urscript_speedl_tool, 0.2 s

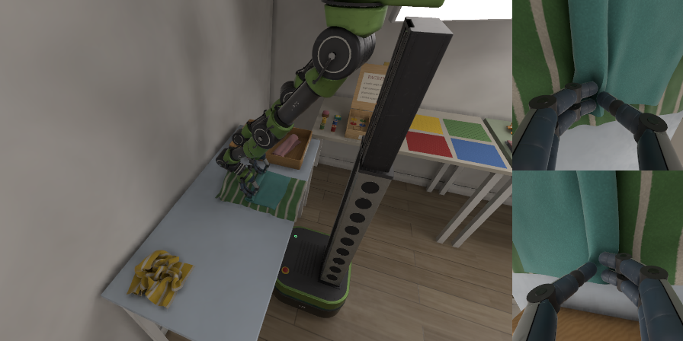R 34 922 1050, 25 96 -11, -90 27 34, 3, tips 0 -10 145, 12 10 146, -12 11 146. L -23 923 874, 27 96 -10, 89 -29 -35, 0, tips 0 8 144, 12 -9 146, -12 -9 146. Base. Camera 1760, 0 66 75, 100 0 0

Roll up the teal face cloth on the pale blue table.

speedl(in_tool([0.001, -0.005, 0.014, -0.38, -0.03, 0.00]), a=5) # right
rq_move(255) # right
set_thumb([0.000, 0.041, -0.020]) # right
set_index([0.000, -0.025, -0.012]) # right
set_middle([0.000, -0.021, -0.012]) # right
speedl(in_tool([0.001, -0.001, 0.018, 0.45, 0.02, -0.04]), a=5) # left
rq_move(255) # left
set_thumb([0.000, 0.011, 0.004]) # left
set_index([0.000, -0.005, 0.002]) # left
set_middle([0.000, -0.010, 0.002]) # left
set_base([0.000, 0.000, 0.00])
